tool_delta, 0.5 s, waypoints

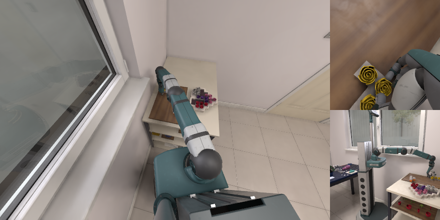R -15 772 761, 14 80 59, -18 60 -78, 17, tips 16 23 107, 17 68 108, 6 44 74. Base. Camera 805, 0 83 56, 100 0 0

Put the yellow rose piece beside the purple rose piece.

R500502503500500500483t501507498i501491498m500500497 B500500500
